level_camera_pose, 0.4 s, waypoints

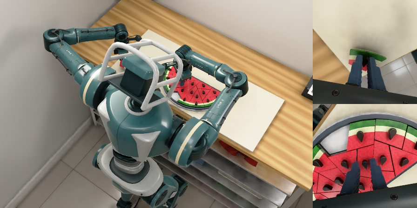R 120 1461 1076, -1 100 0, -38 0 93, 20. L -160 1464 1205, 1 100 -1, 17 -1 -99, 11. Base. Camera 1521, 0 84 54, 100 0 0
R530865519499600500462500593020 L460866551501600499517499401011 B500500500

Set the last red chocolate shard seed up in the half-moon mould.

R539856509499600500462500593060 L470856544501600500476500403008
